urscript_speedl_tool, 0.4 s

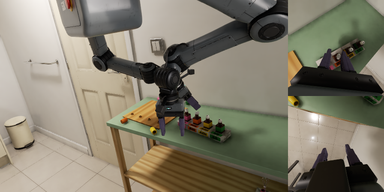R 48 415 678, 0 100 0, 97 0 -26, 60. L 182 420 893, 59 81 1, 2 0 -100, 32. Base. Camera 538, -5 36 93, 99 14 0

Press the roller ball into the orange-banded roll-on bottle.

speedl(in_tool([0.000, 0.000, 0.000, 0.00, 0.00, 0.00]), a=5) # right
rq_move(92) # right
speedl(in_tool([0.027, 0.023, 0.006, 0.04, -0.71, -0.07]), a=5) # left
rq_move(168) # left
set_base([0.000, 0.000, 0.000])
